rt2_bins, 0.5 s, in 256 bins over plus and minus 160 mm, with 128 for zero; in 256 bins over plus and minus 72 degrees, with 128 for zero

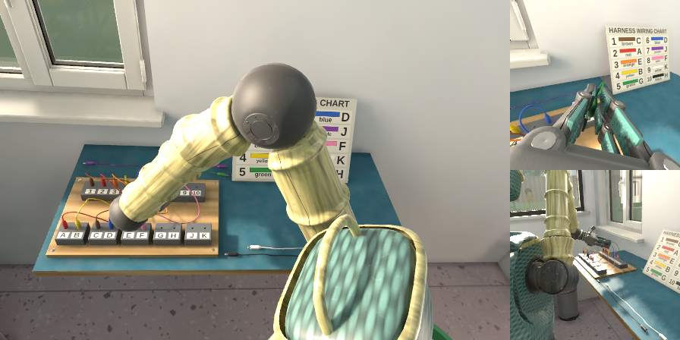R 654 -265 181, 26 -89 -36, -96 -19 -22, 11. Base. Camera 105 245 931, 37 -62 -69, -81 -58 10

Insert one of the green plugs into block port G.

0 100 208 102 98 135 147 255 128 128 128
